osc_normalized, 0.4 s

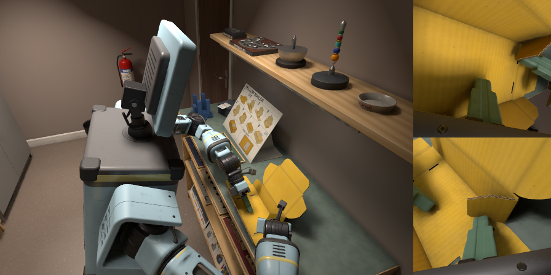R 465 -118 25, 34 62 -71, 87 -49 -1, 0. L 417 -21 17, 21 -65 -73, -8 -76 65, 0. Base. Camera 79 -664 848, 21 81 -55, 96 -27 -3

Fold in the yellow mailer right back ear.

[-0.066, -0.077, -0.002, -0.021, 0.003, 0.140, 1.00, 0.000, 0.000, 0.000, 0.000, 0.000, 0.000, 1.00, 0.000, 0.000, 0.000]
